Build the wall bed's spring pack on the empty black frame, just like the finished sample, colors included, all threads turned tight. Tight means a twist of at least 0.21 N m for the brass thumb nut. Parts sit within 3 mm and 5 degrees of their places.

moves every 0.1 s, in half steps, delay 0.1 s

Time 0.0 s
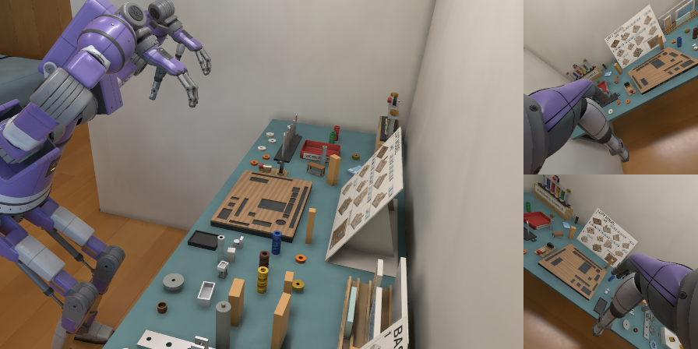C528 R444593532500600500598500482096t515488623i521606624m504606625r487607622e397575471 L440601637500600500402500518096t515512623i521394624m504394625r487393622e378605678

hold
R500496500 L500496500
R498484500e514504506 L498484500e494484500
R498468500e522500509 L498470500e490466500
R498456502e520490511 L498456500500500498500e488452500
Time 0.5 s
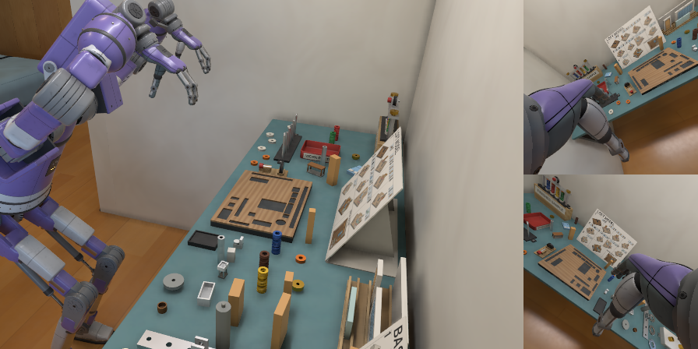C528 R443589533500600500598500482096t515488623i521606624m504606625r487607622e399575472 L440597637500600500402500518096t515512623i521394624m504394625r487393622e377602678

R498450500500500498500e516480513 L500450500e486444498
R500452500e512476512 L500450500e486442498
R500456500e508472510 L500454500e488446500
R500456500e506470510 L498456500e490450500
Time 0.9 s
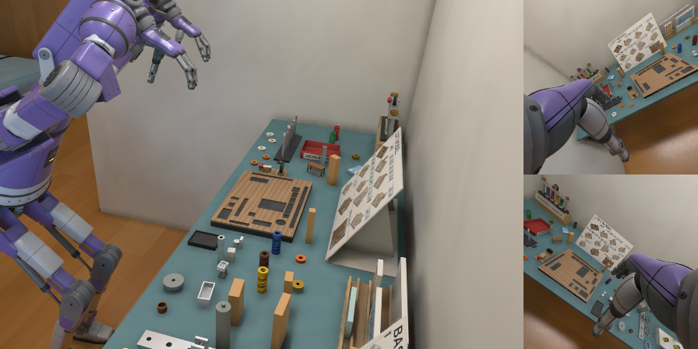C528 R443579532501600500598499482096t515488623i521606624m504606625r487607622e402570475 L440587637501600500402501518096t515512623i521394624m504394625r487393622e375590678

R500454500e504466510 L500456500e488448500
R500454500e500462508 L500454500e488446500
R500454500e496458506 L500452500e488444500
R500456500e496458504 L500456500e488446500
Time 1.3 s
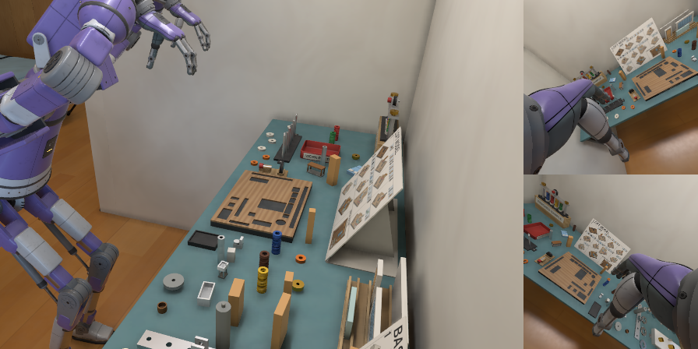C528 R443569533501600500598499482096t515488623i521606624m504606625r487607622e402562476 L439577637501600500402501518096t515512623i521394624m504394625r487393622e372578678

R500456500e496458504 L500456500e486444500
R500456500e496458504 L500456500e484442501
R502466500e496464500 L502466500e486450502
R504480500e498474498 L504480500e490464502
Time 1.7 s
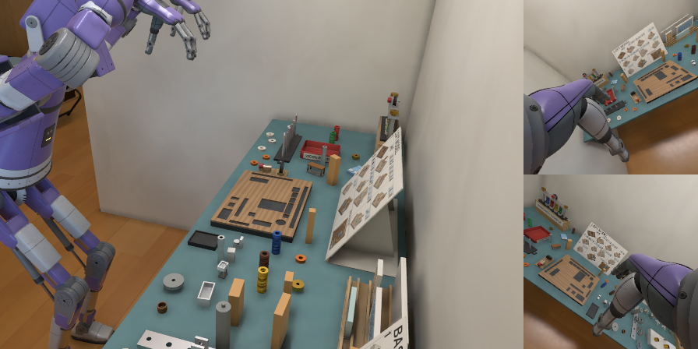C528 R443560533501600500598499482096t515488623i521606624m504606625r487607622e401553477 L440568638501600500402501518096t515512623i521394624m504394625r487393622e369566678

R504498500500500502500 L504496500500500502500
L502502500
hold
hold
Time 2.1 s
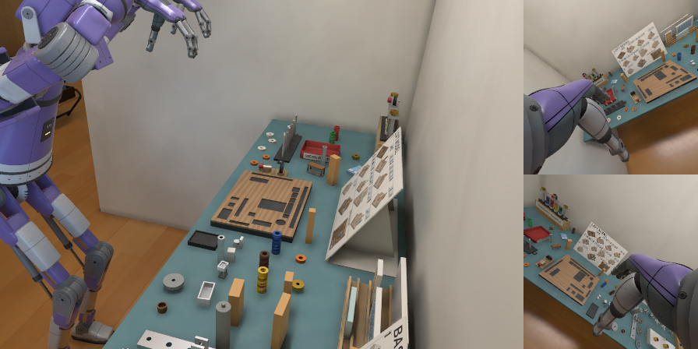C528 R444560533500600500598500482096t515488623i521606624m504606625r487607622e401553476 L440568637500600500402500518096t515512623i521394624m504394625r487393622e369564678

hold
R500498500
L500500500
L500506504500502500500e496502500
L502512506502506500500e492504502
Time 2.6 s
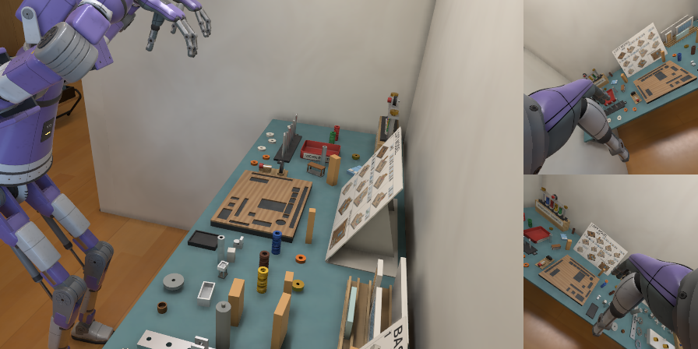C528 R444560533500600500598500482096t515488623i521606624m504606625r487607622e401553476 L440568637500600500402500518096t515512623i521394624m504394625r487393622e368564678

L502516510502510502500e492504502
L504520512502512502500e488506504
L505528516502514502500e488508504
L505534518502516502500e486510504
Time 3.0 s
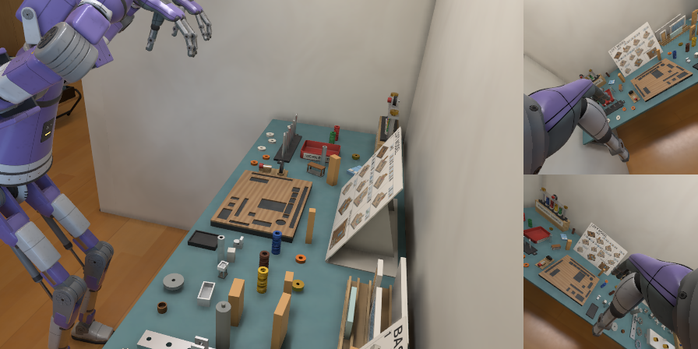C528 R444560533500600500598500482096t515488623i521606624m504606625r487607622e401552477 L441572640499600502403499525096t515512623i521394624m504394625r487393622e366566679

L505538518502518502500e486512504
L505542520502518502500e484512505
L505544520500518502500e486512504
L505546518500518500500e486514504
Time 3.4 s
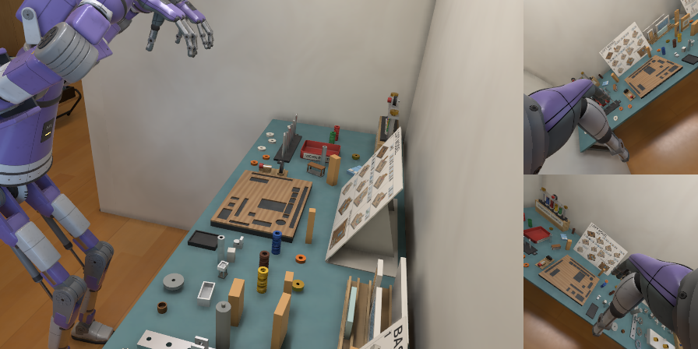C528 R444560533500600500598500482096t515488623i521606624m504606625r487607622e401552477 L442580644497600503407496537096t515512623i521394624m504394625r487393622e363568680

L505546516498518500500e486522506
L504544514498518498500e490518504
L504542512498516498500e490518504
L504540510498514498500e492520504
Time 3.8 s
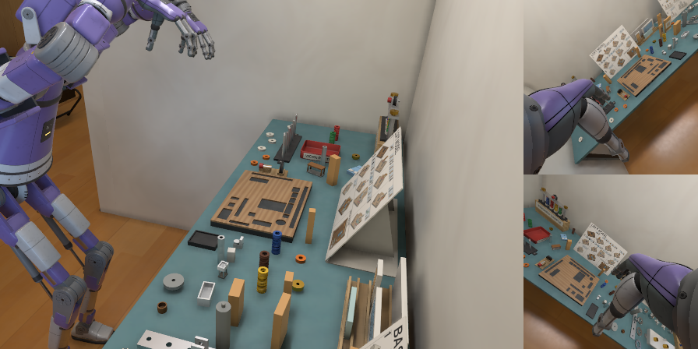C528 R444560533500600500598500482096t515488623i521606624m504606625r487607622e401552477 L443590647499600502413498549096t515512623i521394624m504394625r487393622e360572681

L502534506498512498500e496514502
L502526504498510498500e496512502
L502520504498508500500e494510502
L502512502e500504500
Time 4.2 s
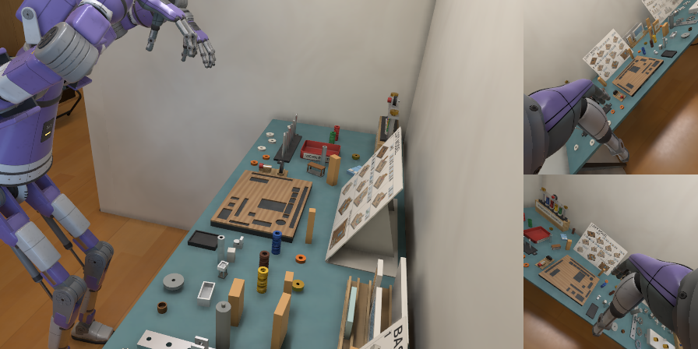C528 R444560533500600500598500482096t515488623i521606624m504606625r487607622e401552477 L443597648500600500418500557096t515512623i521394624m504394625r487393622e359575682

L500506502500502500500e500502500
hold
hold
hold
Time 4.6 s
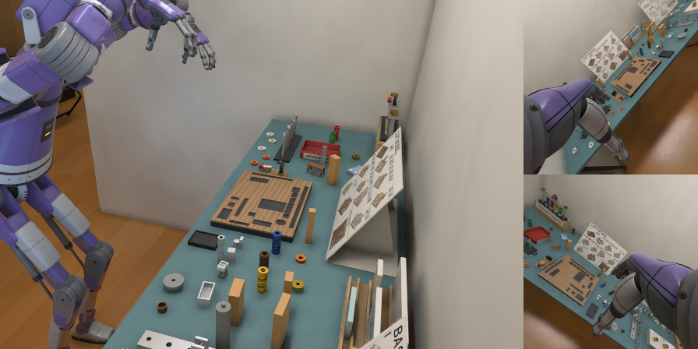C528 R444560533500600500598500482096t515488623i521606624m504606625r487607622e401552477 L443598649500600500419500558096t515512623i521394624m504394625r487393622e359576682

hold
hold
Li501500500m501500500r500516501
Li502500500r500544493
Lm502500500r502563465
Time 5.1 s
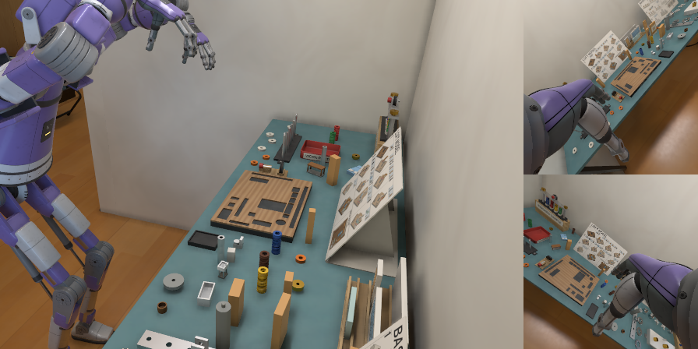C528 R444560533500600500598500482096t515488623i521606624m504606625r487607622e401552477 L443598649500600500419500558096t515512623i522395624m505394625r487424620e359576682

Li502500500r503549448
Lr502521456
Lr501504479
Lr500501493
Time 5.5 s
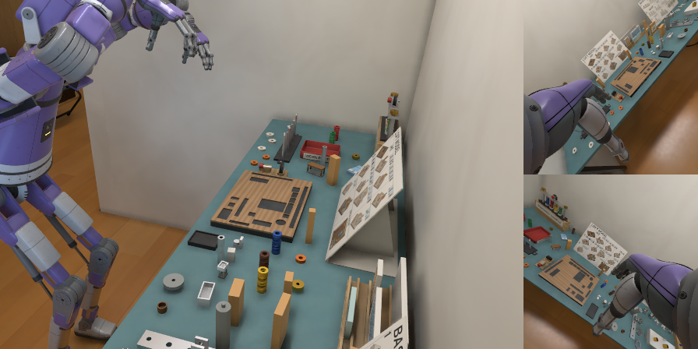C528 R444560533500600500598500482096t515488623i521606624m504606625r487607622e401552477 L443598649500600500419500558096t515512623i524395624m506394625r490460570e359576682

Lr500501496
B504503499
B513508497
B525515494
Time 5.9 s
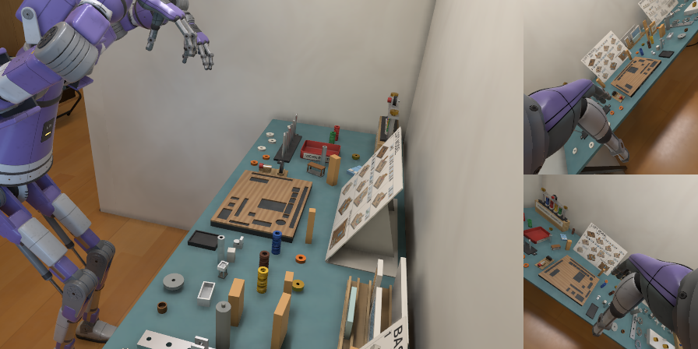C528 R445559533500600500598500482096t515488623i521606624m504606625r487607622e403552477 L445597649500600500419500558096t515512623i524395624m506394625r490460567e361576683

B536521491
L510506502 B545527489
B551530488
B555532488
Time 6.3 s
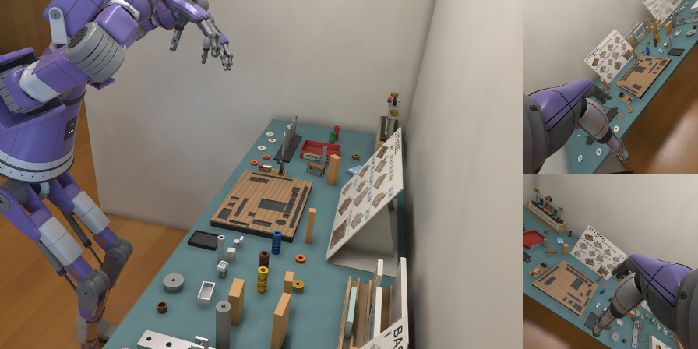C528 R464560537500600500598500479096t515488623i521606624m504606625r487607622e419553482 L468598653500600500420500561096t515512623i524395624m506394625r490460567e384576689

B557534487
B555533487
B551530487
B546527489
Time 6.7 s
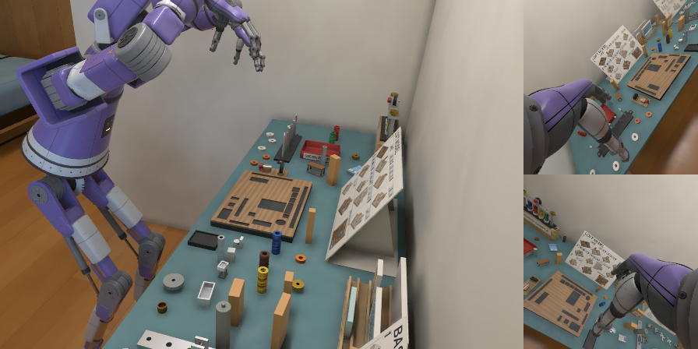C528 R489560541500600500597500475096t515488623i521606624m504606625r487607622e442552488 L497598657500600500423500564096t515512623i524395624m506394625r490460567e415576696

B537522491
B526516494
B515509496
hold
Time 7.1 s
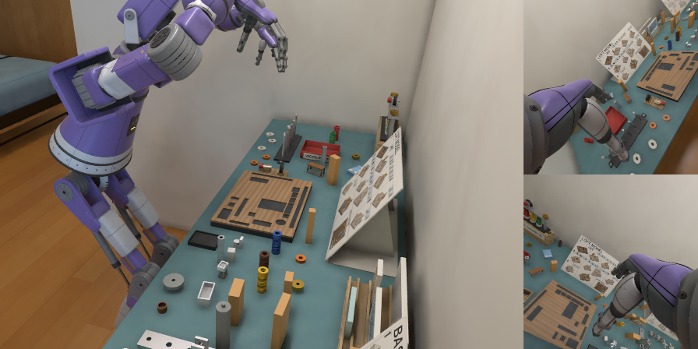C528 R503560543500600500596500473096t515488623i521606624m504606625r487607622e454552491 L513598658500600500424500565096t515512623i524395624m506394625r490460567e431576699

hold
hold
hold
hold
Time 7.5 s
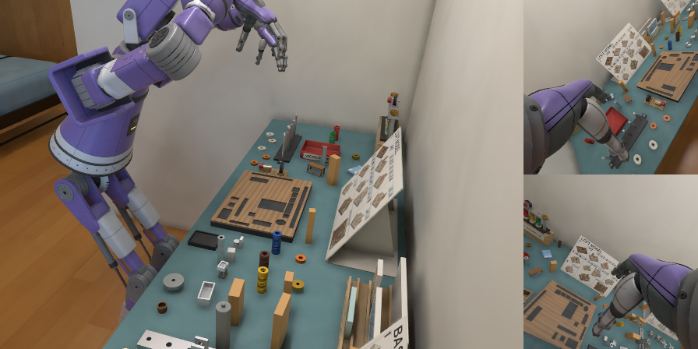C528 R501560542500600500596500473096t515488623i521606624m504606625r487607622e454552491 L512598658500600500424500565096t515512623i524395624m506394625r490460567e431576699

hold
hold
hold
hold
